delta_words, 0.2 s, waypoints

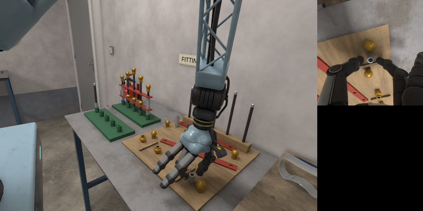R 134 416 460, -5 100 -2, -92 -6 -39, 34, tips 0 -30 176, 30 125 157, 0 27 178, -30 124 157. Camera 466, 1 36 93, 100 -4 0

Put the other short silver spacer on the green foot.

R down 11 tipaway 0 close 1t500500500i500500500m500500500r500500500
